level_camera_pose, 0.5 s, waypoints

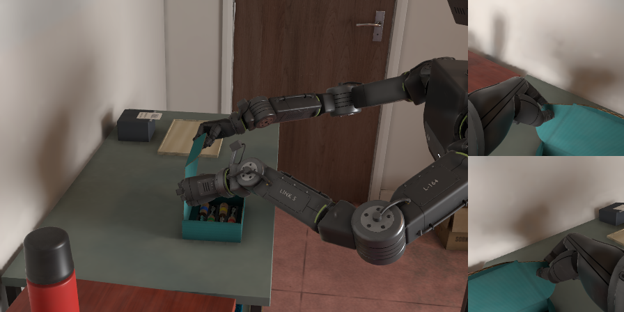R -84 624 1415, -51 50 -70, -81 0 59, 0, tips 13 31 105, 14 45 106, 5 36 62, -8 34 55, -18 33 50. L -100 625 1185, -41 50 76, 88 0 47, 0, tips 12 -34 104, 14 -44 105, 5 -37 60, -8 -34 53, -18 -33 48. Base. Camera 787, 1 42 91, 100 -2 0
R479656604449550430419500559000t500500500i500500500m500500500r500500500l500500500 L475656546459550576588500547000t500500500i500500500m500500500r500500500l500500500 B500500500

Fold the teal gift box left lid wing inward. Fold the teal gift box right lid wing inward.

R481657604447550432421500561000t502520492i503484493m500500495r500500495l501500496 L477656546455550574586500552000t502484493i503514494m500500495r500500497l501499497
